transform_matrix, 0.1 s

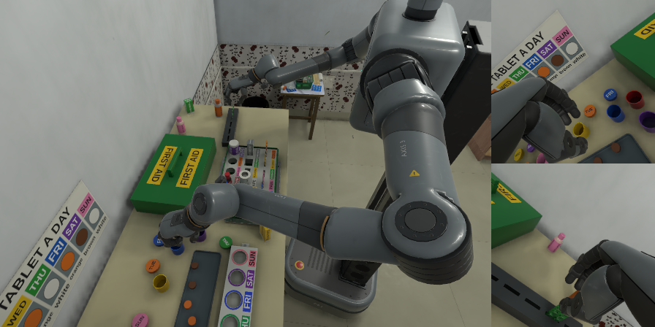R 611 -184 136, 22 8 -97, 92 32 23, 22, tips 17 27 124, 25 66 125, 6 66 125, -13 40 67. L 440 500 194, 0 0 -100, -95 -30 0, 29, tips 17 -24 124, 26 -70 125, 6 -69 125, -13 -40 66. Base. Camera 147 749 833, 28 -63 -73, -92 -39 -2
right matrix: -0.333 0.917 0.220 0.611 0.943 0.323 0.079 -0.184 0.002 0.234 -0.972 0.136; gripper: 0.022; thumb: 0.017 0.027 0.124; index: 0.025 0.066 0.125; middle: 0.006 0.066 0.125; ring: -0.013 0.040 0.067
left matrix: 0.299 -0.954 -0.003 0.440 -0.954 -0.299 -0.002 0.500 0.001 0.004 -1.000 0.194; gripper: 0.029; thumb: 0.017 -0.024 0.124; index: 0.026 -0.070 0.125; middle: 0.006 -0.069 0.125; ring: -0.013 -0.040 0.066
base: 0.000 0.000 0.000

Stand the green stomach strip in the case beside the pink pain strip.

right matrix: -0.333 0.912 0.239 0.628 0.943 0.323 0.079 -0.201 -0.005 0.251 -0.968 0.130; middle: 0.006 0.066 0.124
left matrix: 0.298 -0.955 -0.004 0.440 -0.955 -0.298 -0.004 0.500 0.003 0.005 -1.000 0.193
